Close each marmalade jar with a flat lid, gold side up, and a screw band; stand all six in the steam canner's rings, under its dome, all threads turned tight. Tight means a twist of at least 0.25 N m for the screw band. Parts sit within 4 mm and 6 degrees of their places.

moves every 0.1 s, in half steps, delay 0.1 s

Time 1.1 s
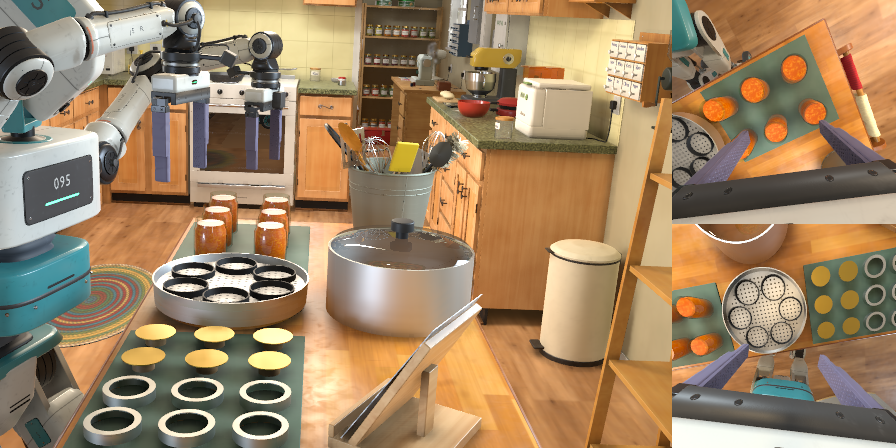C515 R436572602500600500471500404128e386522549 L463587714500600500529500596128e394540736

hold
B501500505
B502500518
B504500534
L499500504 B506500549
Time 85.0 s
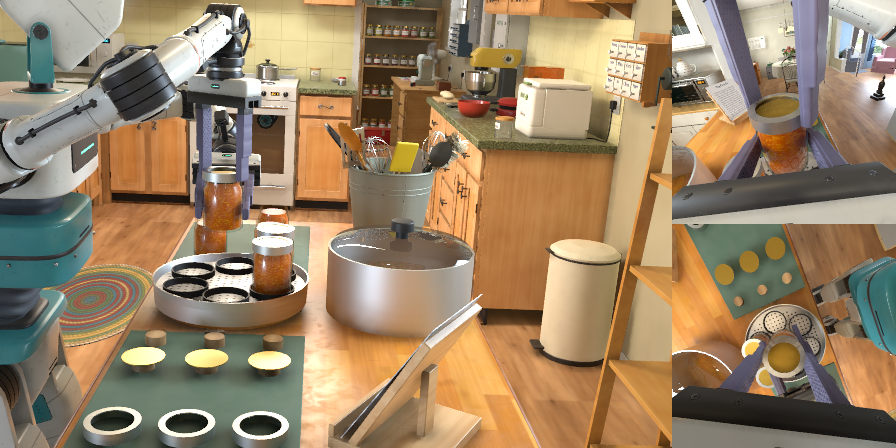C515 R454573606500600500415500552073e434527537 L454588598507535406400500493071e420554729

R499502502500582500500
R499502502500600500500e487478500
R500504500500606500500
R498504499500608500500e485476501
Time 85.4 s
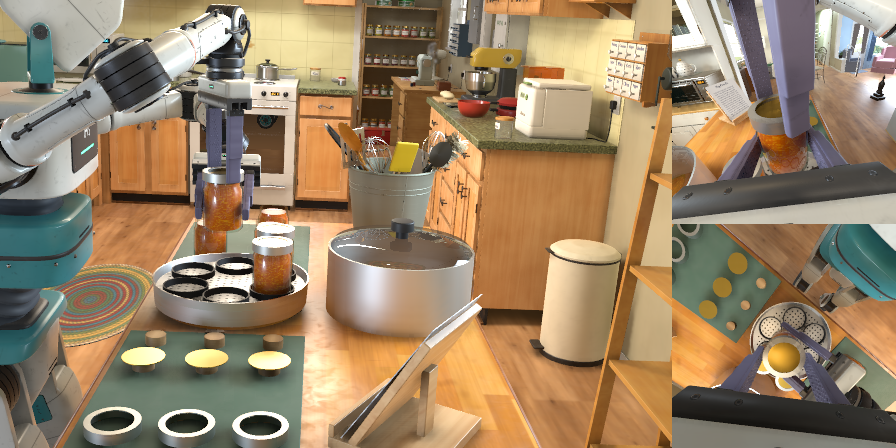C515 R454573606500600500457500590073e431523536 L455588598507534406400500493071e420554729

R500504500500610500500
R499504502500610500500e482472504
R499504502500608500500
R497502501500608500500e481472506 L500496500500500500500
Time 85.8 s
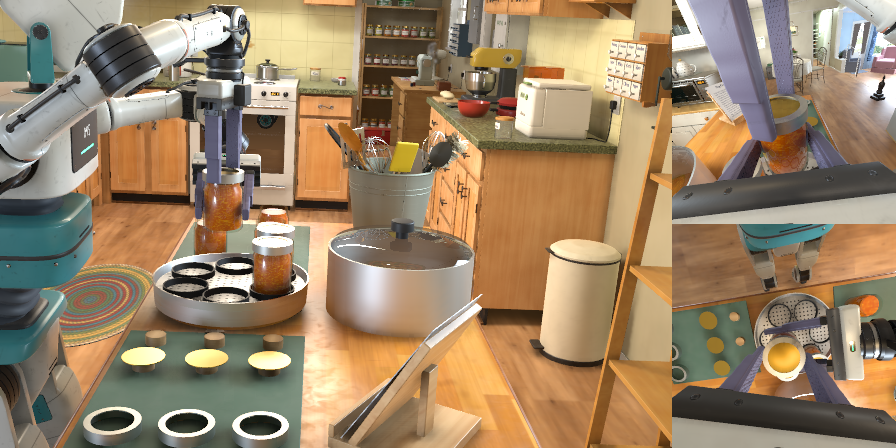C515 R454573606500600500537500593073e427517536 L455588598507534406400500493071e420554729

R499504502500610500500 L500496500
R499504502500610500500e478472507
R499502502500608500500
R497502501500608500500e477472511
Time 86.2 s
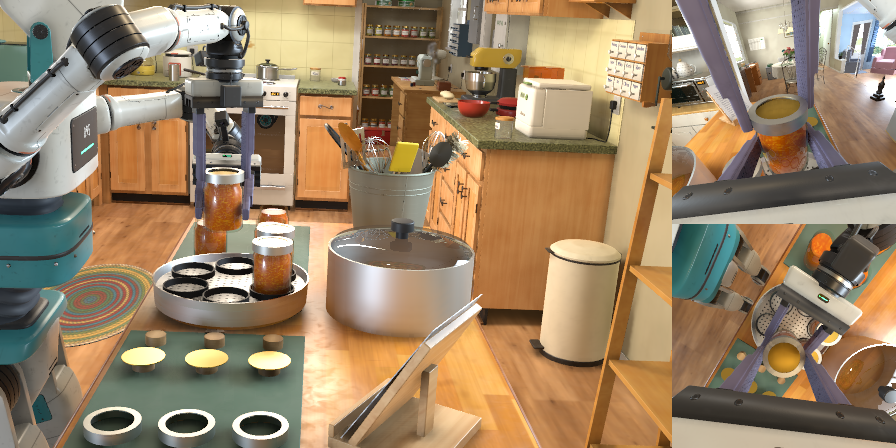C515 R454574606500600500597500526073e422510538 L455588598507534406400500493071e420555729

R499504502500608500500
R499504502500608500500e474470514
R499502502500610500500e481478512
R499502502500610500500
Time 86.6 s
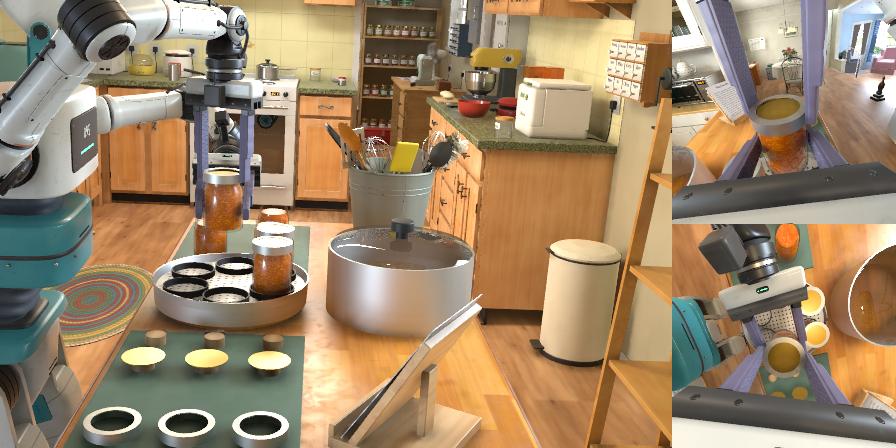C515 R454574606500600500585500447073e417504541 L455588598507534406400500493071e420555729

R500504500500608500500e495496502
R500502500500608500500e503504497
R500502500500608500500e503502499
R499502502502608501500e500500500
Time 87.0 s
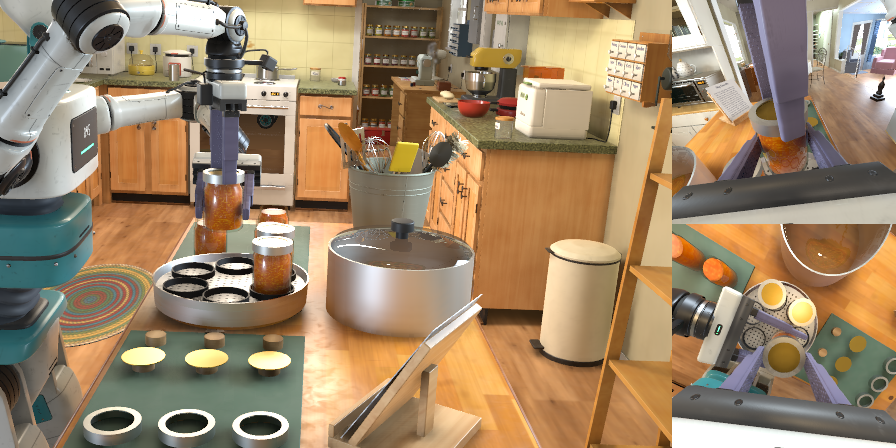C515 R454574606500600500518500402073e416504541 L455588598507534406400500493071e420554729

R499504502500610500500e503504499
R500502500500610500500e505506498
R500502500502608501500
R500502500502608501500e498498499
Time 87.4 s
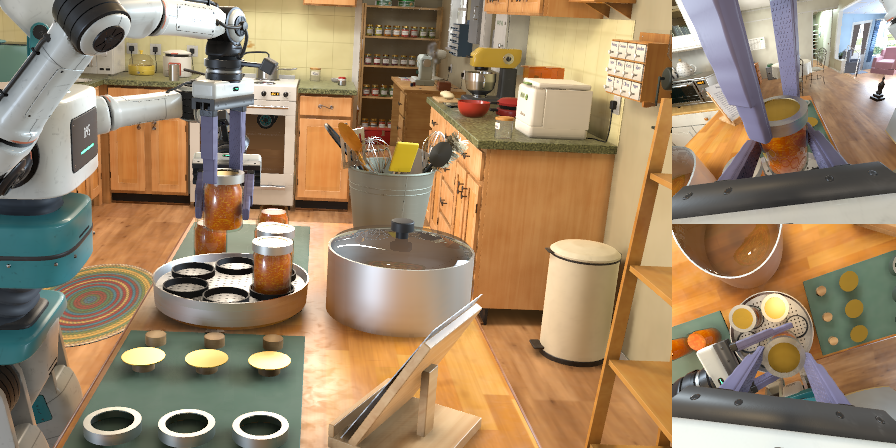C515 R454574606500600500440500420073e416503541 L455588598507534406400500493071e420554729

R497502501500608500500e505504498
R499502502500604500500
R500502500500588500500
R500500500500568500514
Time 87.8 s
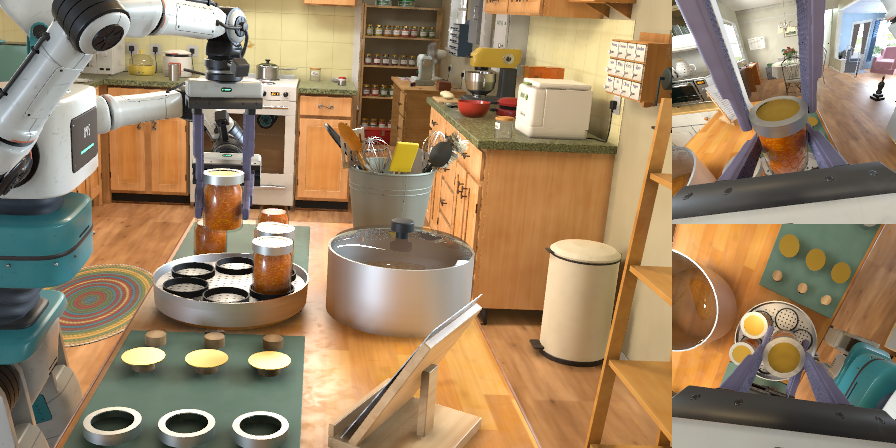C515 R454574606500600500401500488073e415502542 L455588598507534406400500493071e420554729

R500500500500538500500
hold
R500502500500502500500
hold
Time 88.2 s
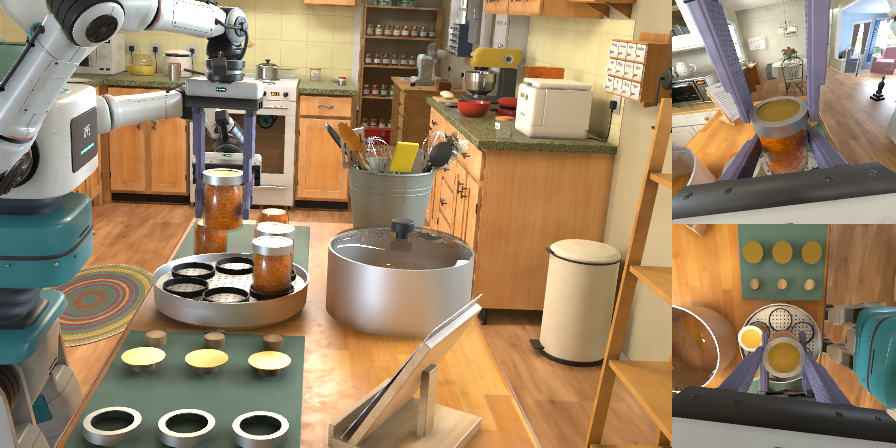C515 R454574606500600500401500512087e414501543 L455588597507534406400500493071e420554729

hold
R498498499500494500500
R498498499500474500500
R500500500500450500500
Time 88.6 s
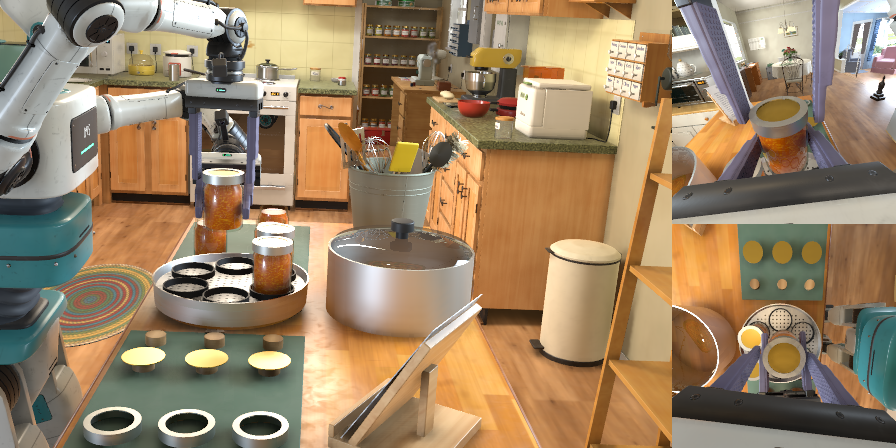C515 R454574606500600500401500510087e414501543 L455588598507534406400500493071e420554729

R500500500500426500500
R500500500500408500500e522524485
R500500500500402500500
R499500502500400500500
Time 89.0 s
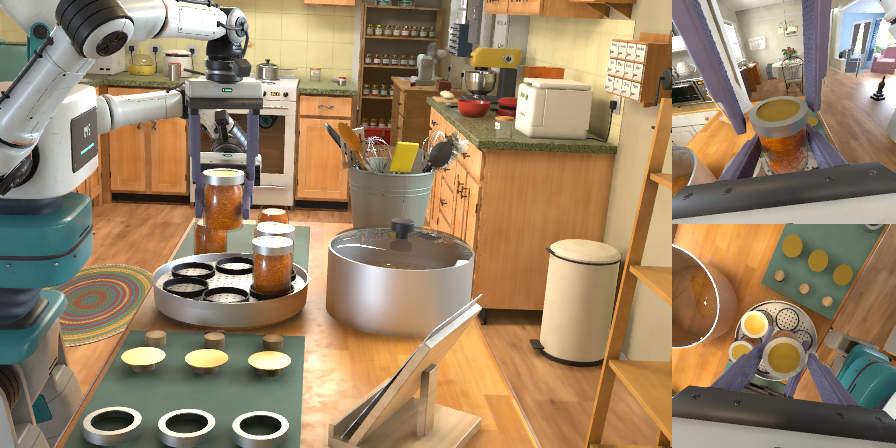C515 R454574606500600500414500450087e420507539 L455588598507534406400500493071e420554729

R500500500500400500500e520526490
R500500500500402500500
R498500499500402500500e519524494
R498500499500400500500
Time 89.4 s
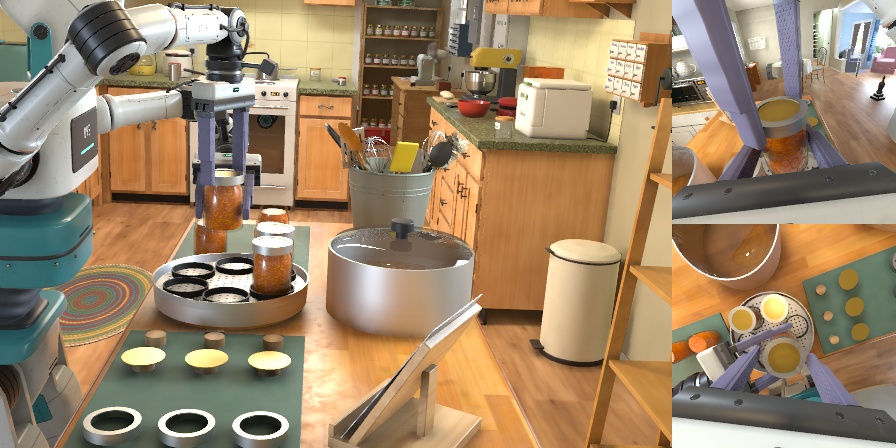C515 R454574606500600500464500407087e423512537 L455588598507534406400500493071e420554729

R500500500500400500500e518522498
R500500500498404499500
R500500500498418499500
R500500500500438500500
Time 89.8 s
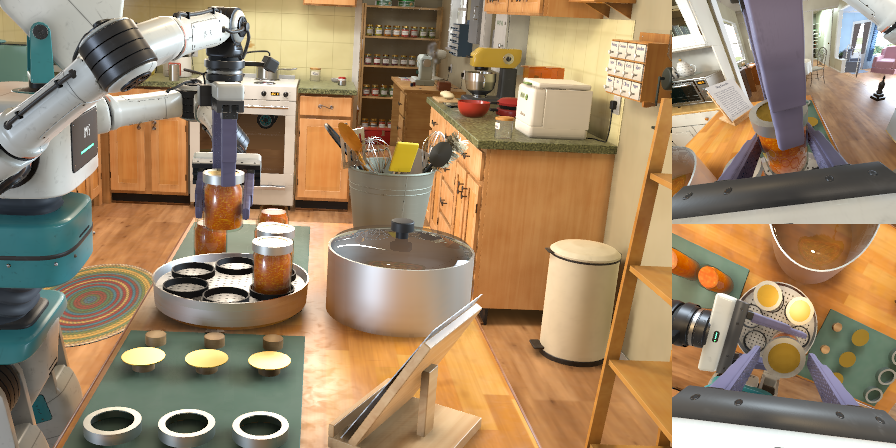C515 R454574606500600500545500411087e428518536 L455588598507534406400500493071e420554729

R498500499500466500500
hold
hold
R499500502500500500460
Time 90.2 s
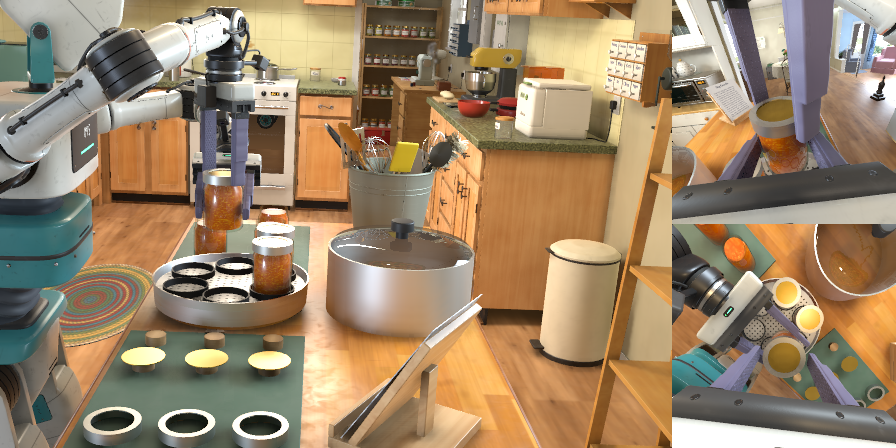C515 R454574606500600500563500423087e429520536 L455588598507534406400500493071e420554729

R500500500500500500460
R500500500500500500460
hold
R499500502500500500460
R499500502500500500490
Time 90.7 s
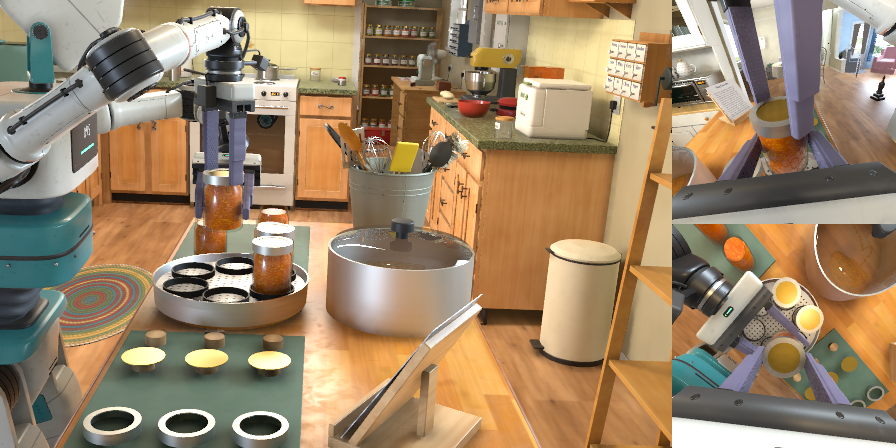C515 R454574606500600500563500423072e429520536 L455588598507534406400500493071e420554729

R500500500500506500490
R500500500500530500490e491488501
R500500500500558500500
R499500502500580500500
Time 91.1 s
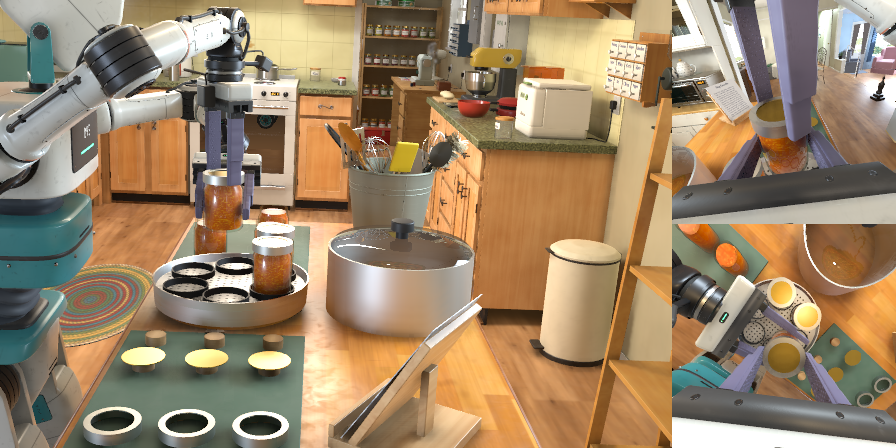C515 R454574606500600500544500410072e428518536 L455588598507534406400500493071e420554729

R499500502500594500500e482476502
R500500500500598500500
R498500499502598501500e480474503
R500500500502600501500
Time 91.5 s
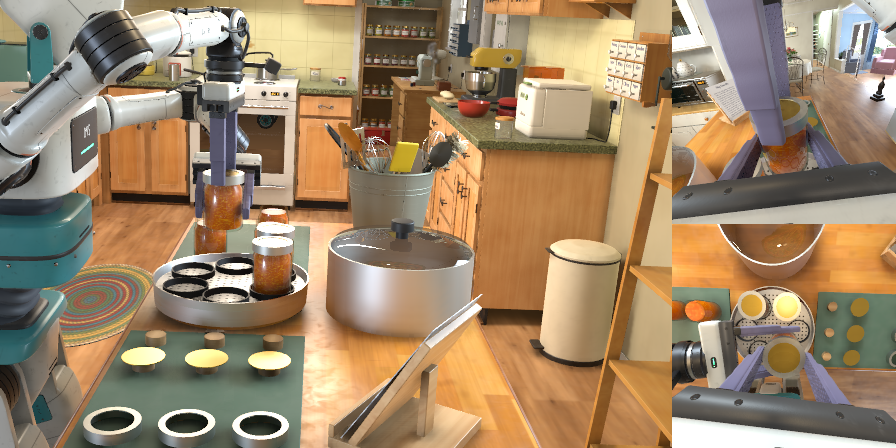C515 R454574606500600500472500404072e424512537 L455588598507534406400500493071e420554729

R500500500500600500500
R499500502500600500500e479474512
R499500502500600500500
R498500499500598500500e476472513
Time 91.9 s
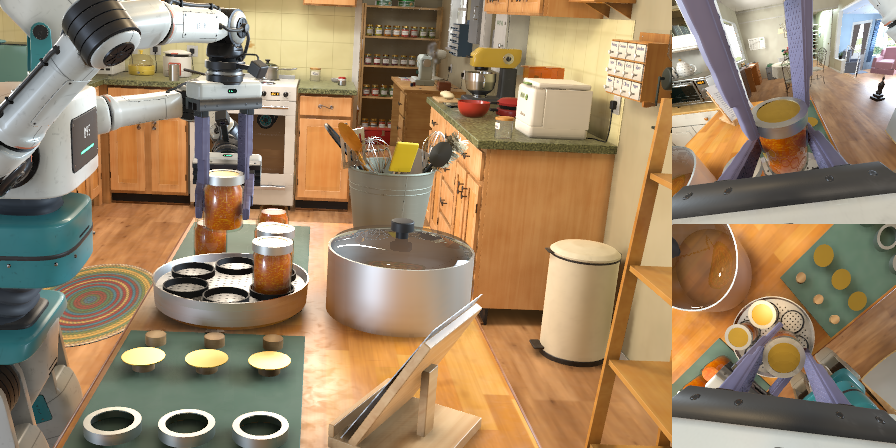C515 R454575606500600500418500443072e420508539 L455588598507534406400500493071e420554729

R498500499500594500500
R500500500500578500500
R500500500500558500500
R501500498500536500500
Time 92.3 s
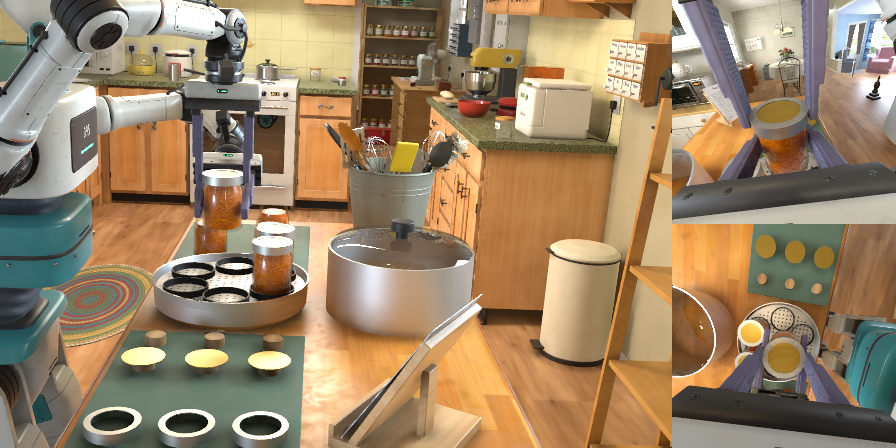C515 R454575606500600500400500505073e415503541 L454588598504534406400500496070e420556729

hold
L502498501500490500500
hold
hold
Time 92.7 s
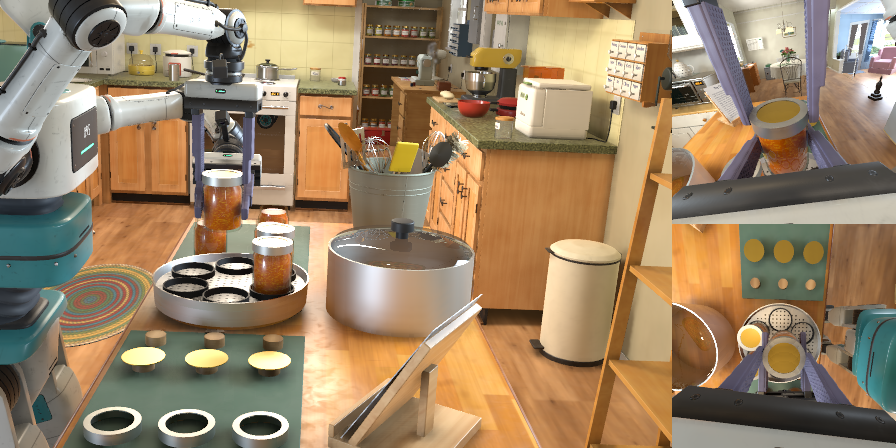C515 R454575606500600500400500509073e415502541 L454588597506534406400500494071e420555729

R502500501 L504500501500498500538
hold
L502500501
hold
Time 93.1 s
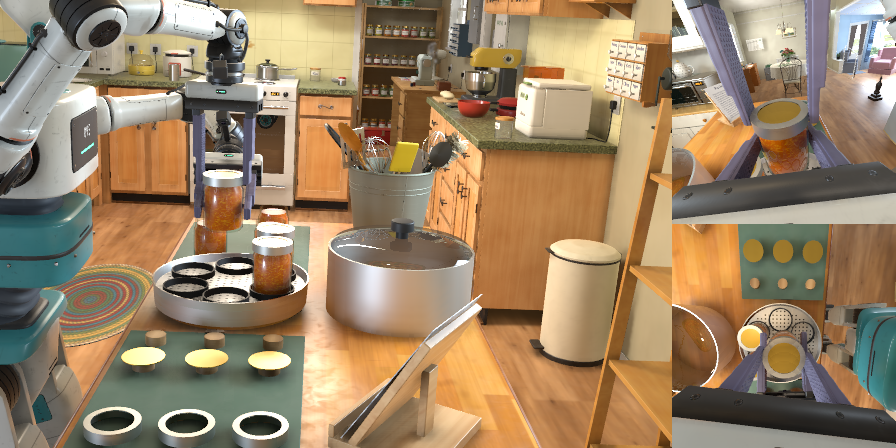C515 R454575606500600500401500511073e415502542 L455587598506534406400500494087e420555729

hold
hold
R500498500 L499500502
R501506490 L499496515
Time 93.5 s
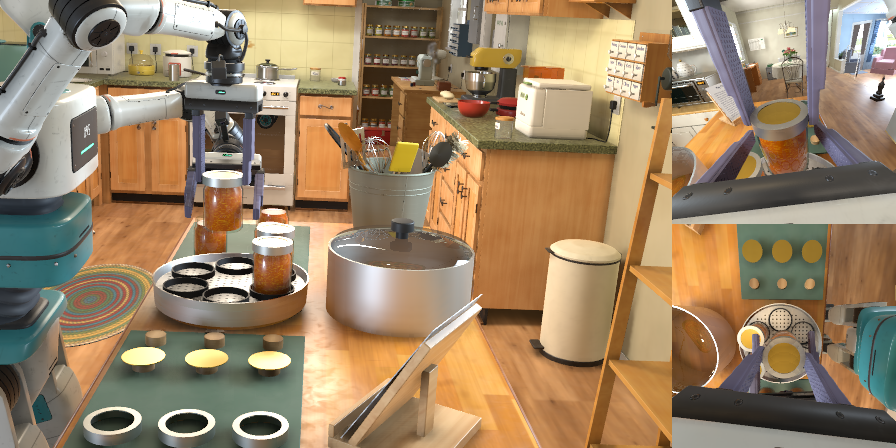C515 R454575606500600500401500512073e415502542 L455587598507534406400500493109e420554729

R505520479500498500500e499504485 L497490531
R510544461500494500500e501512473 L496482558
R511564451500492500500 L496474583
R510574455499494502500 L497476597500498500500
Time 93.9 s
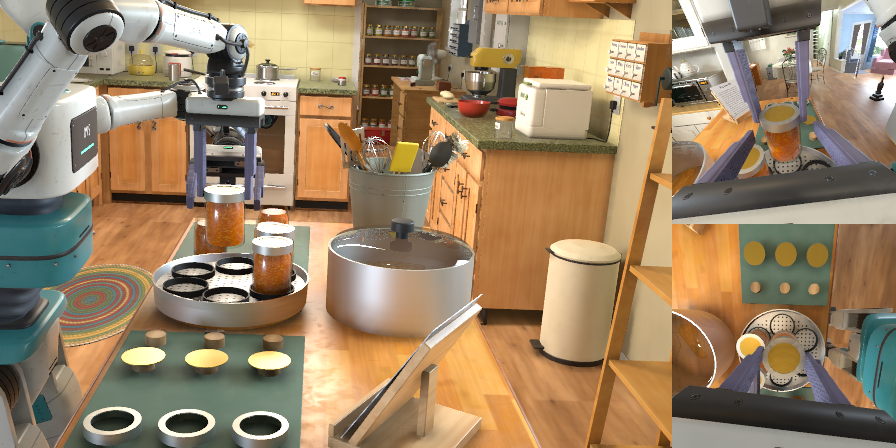C515 R456585598500600500400500508073e416506535 L454584610507534406400500492109e411555738

R508572467499494502500 L498484601500496500500
R504556482 L500496602500494500500
R500536494500498500500 L504504595500492500500
R498516499 L502506571500494500500
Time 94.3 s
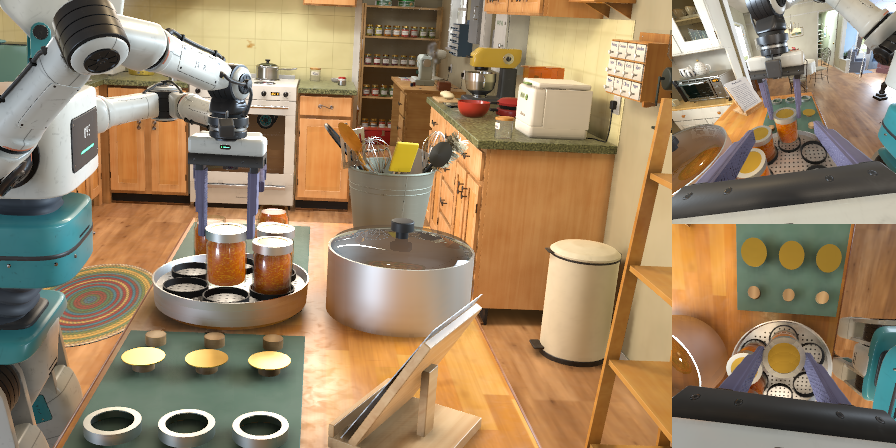C515 R457598593500600500400500505073e419510532 L454582630512534407401500488109e398558748

L502504543500496500500
L502502520
hold
hold
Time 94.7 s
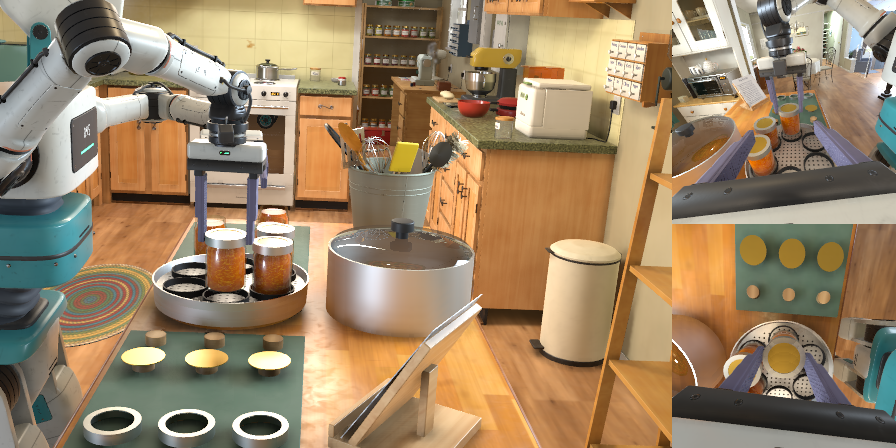C515 R457599593500600500400500505073e420511532 L455583638514534407401500485109e390560752

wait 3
R500496500
R500494500
hold
hold
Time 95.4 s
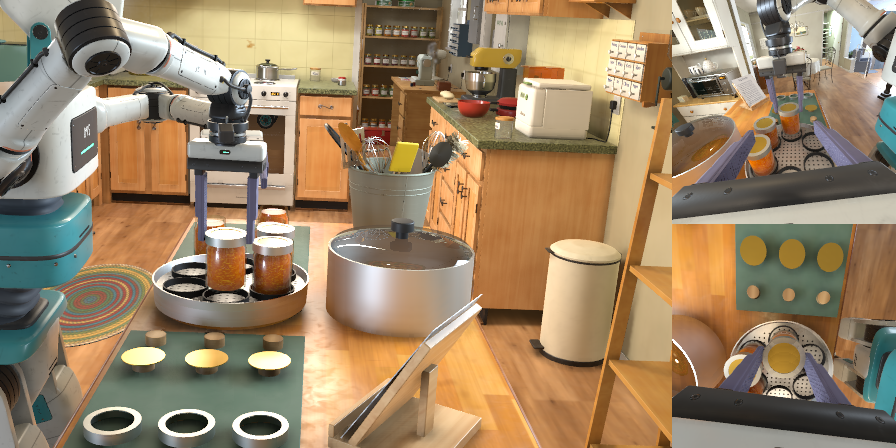C515 R457599593500600500400500505073e420511532 L455583638514534407401500485109e390560752

hold
R501506498
R501514498
R501518498e502498505
R500518500e502498507
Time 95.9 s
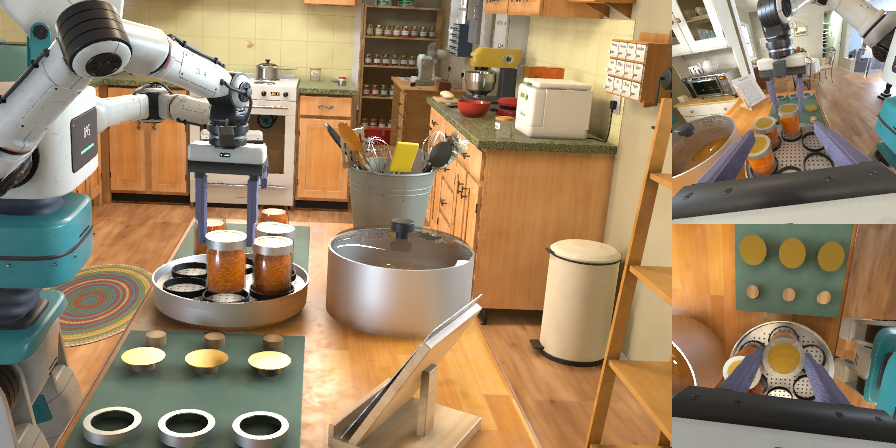C515 R457601593500600500400500505073e420511532 L455583638514534407401500485109e390560752

R498514499e503502503
R500512500498498499511e504504501
R500506500
R499500502500500500500
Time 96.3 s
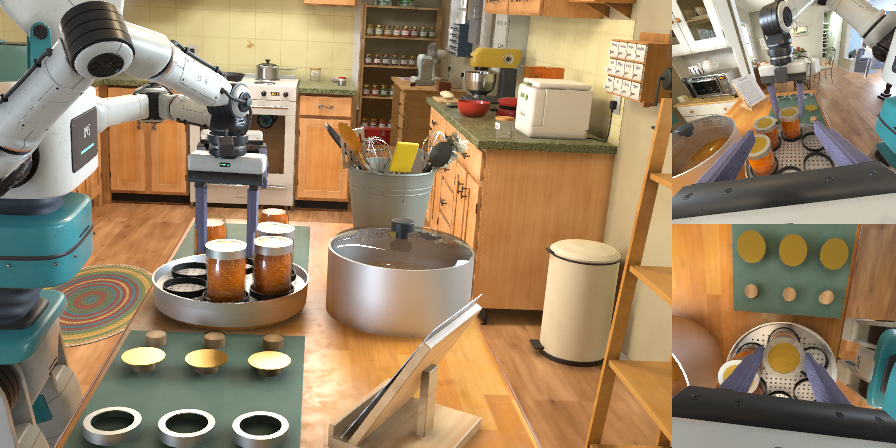C515 R458605593500600500400500504073e421512533 L455583638514534407401500485109e390560752

hold
R498498499 L499500502
R499488497 L501502515500498500500
R498476495500498500500 L502504535500496500500
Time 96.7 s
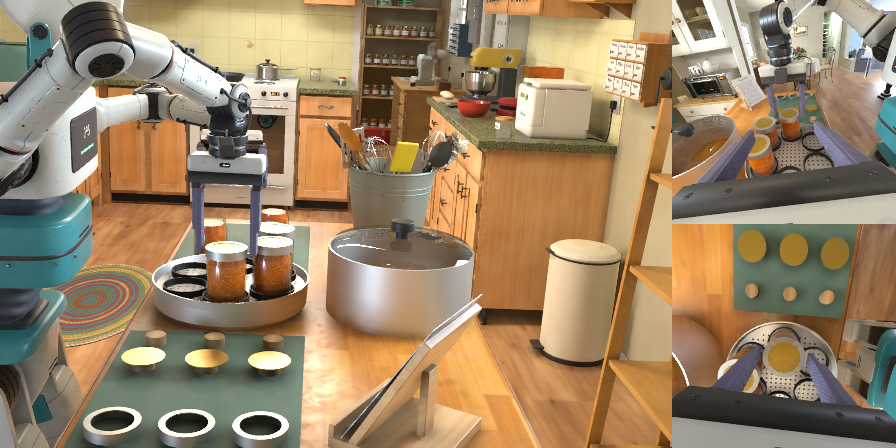C515 R457604593500600500400500504084e421512533 L454583638514534407401500485109e390560752

R490468480500490500500 L504506561500494500500e457500514
R482472460500482500500 L506508585500492500500e443500518
R474494442500474500500 L508510598500490500500
R468518429500468500500e475542421 L508514603500490500500
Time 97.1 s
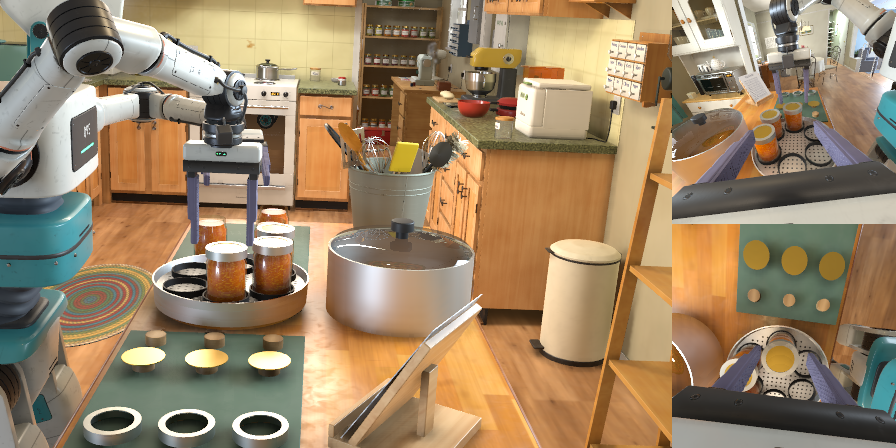C515 R455598587501600500400501494084e415512523 L455584654519534408402500480109e377561756

R467528427499466502500e479566410 L509512605500490500500
R465530424499466502500e473572414 L507512605502490501500
R467530425498466499500e467576420 L507512605502490501500
R467528427498466499500 L507512605500490500500
